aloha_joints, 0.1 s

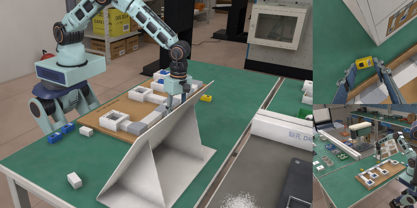R joints 12 51 17 80 -16 52 34, 617 -15 42, 0 0 -100, -42 -91 0, 48. Torso joints 333. Base. Camera 1078 -928 613, -46 76 -45, 85 53 2
[0.211, 0.882, 0.295, 1.395, -0.288, 0.912, 0.591, 0.35, 0.333, 0.000, 0.000, 0.000]

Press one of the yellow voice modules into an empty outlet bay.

[0.216, 0.863, 0.302, 1.402, -0.287, 0.924, 0.574, 0.27, 0.333, 0.000, 0.000, 0.000]
